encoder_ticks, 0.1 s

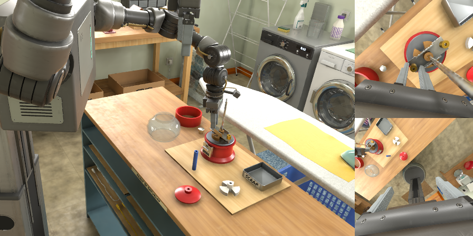R joints 161 9 -124 114 -40 56 -161, 379 -77 579, 0 0 -100, 0 -100 0, 110. L joints 80 37 -102 82 -65 -8 112, 583 309 132, 11 -4 -99, -37 -93 0, 26. Torso joints 869. Base. Camera 283 -896 828, 11 87 -49, 99 -7 8
3876,2150,639,3339,1596,2686,220,110,2959,2471,890,2976,1309,1955,3320,26,869,0,0,2048

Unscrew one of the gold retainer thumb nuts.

3876,2150,639,3338,1595,2688,219,110,2991,2467,827,2954,1354,2035,3026,31,868,0,0,2048
